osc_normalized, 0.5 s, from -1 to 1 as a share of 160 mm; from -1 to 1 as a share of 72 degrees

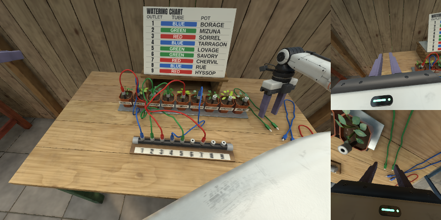R 310 -653 66, -30 6 -95, -18 -98 0, 62. L 699 218 365, 85 -39 -36, -42 -91 0, 24. Base. Head -25 49. Camera 140 -33 571, 59 -28 -76, -43 -90 0

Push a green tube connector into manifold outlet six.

[-0.032, 0.002, -0.029, -0.001, 0.009, -0.001, 0.02, 0.000, 0.000, 0.000, 0.000, 0.000, 0.000, 0.62, 0.000, 0.000, 0.000, 0.000, 0.000]
